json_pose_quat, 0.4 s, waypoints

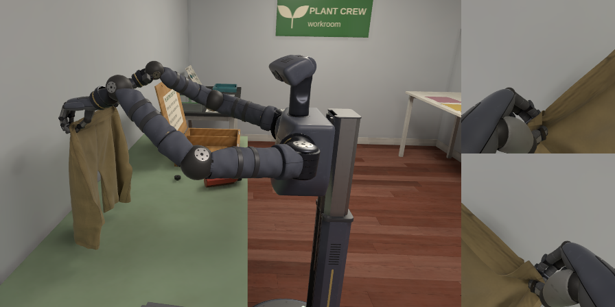R 764 -124 1274, 38 8 -92, 90 18 39, 0, tips 19 45 122, 22 59 126, 4 53 125, -13 49 122, -28 51 110. L 768 203 1274, 38 -8 -92, -90 20 -39, 0, tips 18 -44 122, 20 -60 126, 4 -55 124, -13 -52 121, -28 -53 109. Base. Camera 263 1288 1588, 2 -94 -33, -100 -3 2
{"right": {"position": [0.764, -0.124, 1.274], "rotation": [0.125, 0.621, 0.758, 0.157], "gripper": 0.000, "thumb": [0.019, 0.045, 0.122], "index": [0.022, 0.059, 0.126], "middle": [0.004, 0.053, 0.125], "ring": [-0.013, 0.049, 0.122], "little": [-0.028, 0.051, 0.110]}, "left": {"position": [0.768, 0.203, 1.274], "rotation": [0.126, -0.613, 0.765, -0.155], "gripper": 0.000, "thumb": [0.018, -0.044, 0.122], "index": [0.020, -0.060, 0.126], "middle": [0.004, -0.055, 0.124], "ring": [-0.013, -0.052, 0.121], "little": [-0.028, -0.053, 0.109]}, "base": [0.000, 0.000, 0.000]}

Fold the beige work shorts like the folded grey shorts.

{"right": {"position": [0.707, -0.125, 1.245], "rotation": [0.099, 0.628, 0.762, 0.120], "thumb": [0.018, 0.064, 0.113], "index": [0.020, 0.041, 0.119], "middle": [0.004, 0.047, 0.122]}, "left": {"position": [0.711, 0.203, 1.245], "rotation": [0.098, -0.618, 0.771, -0.122], "gripper": 0.001, "thumb": [0.018, -0.061, 0.114], "index": [0.020, -0.043, 0.120], "middle": [0.004, -0.050, 0.122]}}
